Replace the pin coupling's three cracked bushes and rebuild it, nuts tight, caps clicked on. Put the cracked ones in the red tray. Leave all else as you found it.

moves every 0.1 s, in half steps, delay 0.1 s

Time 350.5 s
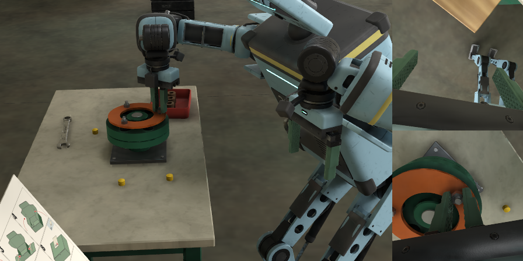C526 R468674633500600499582499442016e471634709 L551645503500600500458500591110e617625484

R498504499500614500500
R497504500500614500500e502490501
R497504500500614500500
R497504500502616501500
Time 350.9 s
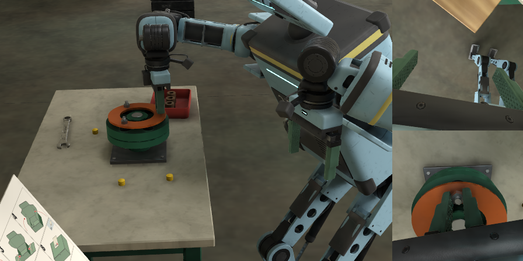C526 R468674633500600499513499401016e471633709 L551645503500600500458500591110e617625484

R497502500502616501500
R497502500500614500500e502488501
R498502503500614500500
R498502503502614501500
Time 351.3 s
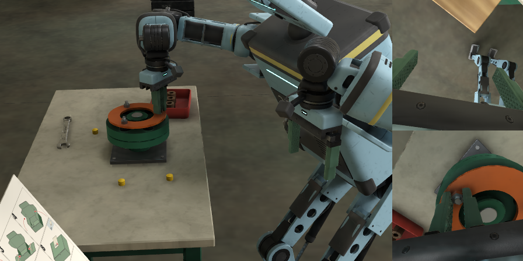C526 R468674633500600499435500424016e471631709 L551645503500600500458500591110e617625484

R498502503502614501500e500494500
R499502504500614500500
R499502504500616500500e503488502 Le500502500
R499502504502616501500
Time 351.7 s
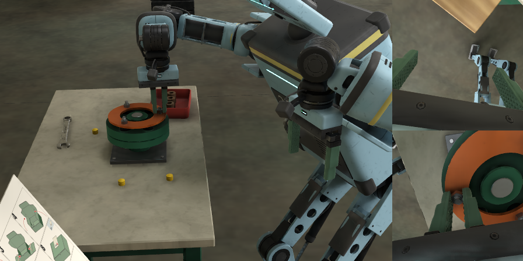C526 R468674633500600499400500498016e471630709 L551645502500600500458500591110e617625484

R500500503500614500500
R500500503500614500500e503488502
R502500504500614500500
R502500504500616500500
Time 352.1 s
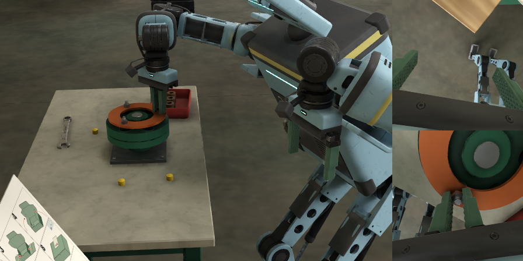C526 R468674633500600499432501573016e472627709 L551645503500600500458500591110e617626484

R502500504500614500500
R503500502500614500500e503486500
R503500502500614500500
R502500501500614500500
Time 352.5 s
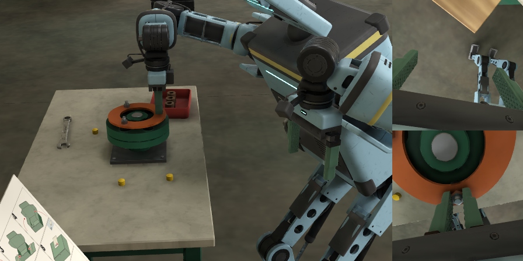C526 R468674633500600499509501600016e472626710 L551645503500600500458500591110e617626484

R502498501500614500500
R503498500500606500500e503486500
R503498500500568500500
hold
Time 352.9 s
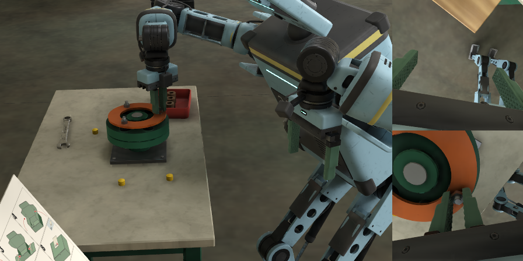C526 R468674633500600500579500561016e473624710 L551645503500600500458500591110e617625484

R501498498500504500500
hold
R501498498500500500510
R501498498500498500509
